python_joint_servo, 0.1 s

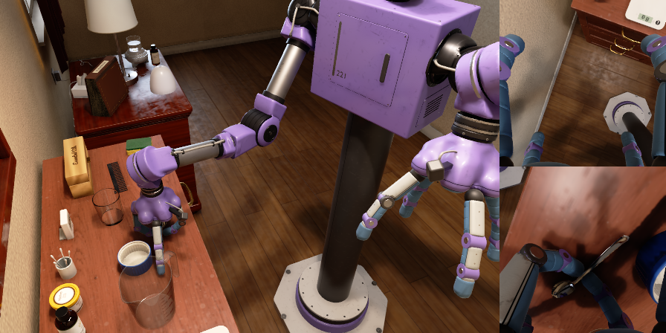R joints 31 -4 72 43 -129 79, 654 -225 805, 0 0 -100, 86 -52 0, 3, tips 0 -11 163, 140 0 163, 0 12 163, -140 0 163. L joints 12 119 131 -102 83 -28, 462 412 1205, 32 12 -94, 70 -69 16, 195, tips 0 110 179, 110 0 179, 0 -110 179, -110 0 179. Camera 948 535 1695, -50 -59 -63, -76 65 0
right.servo_j([0.539, -0.063, 1.257, 0.756, -2.258, 1.375])
right.gripper.move(0.003)
right.move_thumb(0.000, -0.011, 0.163)
right.move_index(0.140, 0.000, 0.163)
right.move_middle(0.000, 0.012, 0.163)
right.move_ring(-0.140, 0.000, 0.163)
left.servo_j([0.205, 2.072, 2.278, -1.777, 1.456, -0.482])
left.gripper.move(0.195)
left.move_thumb(0.000, 0.110, 0.179)
left.move_index(0.110, 0.000, 0.179)
left.move_middle(0.000, -0.110, 0.179)
left.move_ring(-0.110, 0.000, 0.179)

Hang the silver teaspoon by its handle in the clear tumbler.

right.servo_j([0.546, -0.064, 1.282, 0.790, -2.310, 1.408])
right.gripper.move(0.002)
right.move_thumb(0.000, -0.011, 0.162)
right.move_middle(0.000, 0.010, 0.162)
